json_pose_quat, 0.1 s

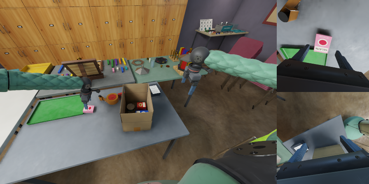R 540 -488 313, 0 0 -100, -96 27 0, 110. L 804 194 93, 1 21 -98, -97 22 4, 86. Base. Camera 141 -29 751, 69 -22 -68, -31 -95 0
{"right": {"position": [0.540, -0.488, 0.313], "rotation": [0.001, 0.605, -0.796, 0.001], "gripper": 0.110}, "left": {"position": [0.804, 0.194, 0.093], "rotation": [0.068, -0.618, 0.779, 0.077], "gripper": 0.086}, "base": [0.000, 0.000, 0.000]}

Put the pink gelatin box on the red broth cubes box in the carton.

{"right": {"position": [0.540, -0.489, 0.312]}, "left": {"position": [0.804, 0.196, 0.078], "rotation": [0.084, -0.621, 0.775, 0.078]}}
